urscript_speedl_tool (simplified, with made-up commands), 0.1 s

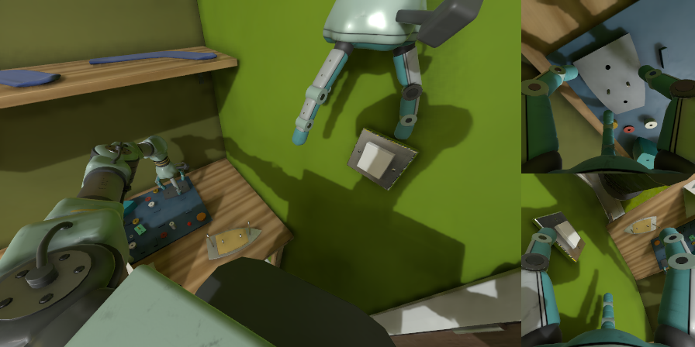R 118 124 244, 0 100 0, -91 0 42, 142, tips 0 -82 147, 71 41 147, -71 41 147. L -433 649 576, 1 100 0, 63 0 -78, 93, tips 0 54 147, 47 -27 146, -47 -27 147. Base. Camera 679, -1 70 71, 100 1 0

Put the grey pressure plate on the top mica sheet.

right: speedl(in_tool([0.000, -0.004, 0.000, 0.00, 0.00, 0.00]), a=5)
right: rq_move(0)
right: set_thumb([0.000, 0.000, 0.000])
right: set_index([0.000, 0.000, 0.000])
right: set_middle([0.000, 0.000, 0.000])
left: speedl(in_tool([0.000, 0.000, 0.000, 0.00, 0.00, 0.00]), a=5)
left: rq_move(89)
left: set_thumb([0.000, 0.000, 0.000])
left: set_index([0.000, 0.000, 0.000])
left: set_middle([0.000, 0.000, 0.000])
set_base([0.000, 0.000, 0.00])
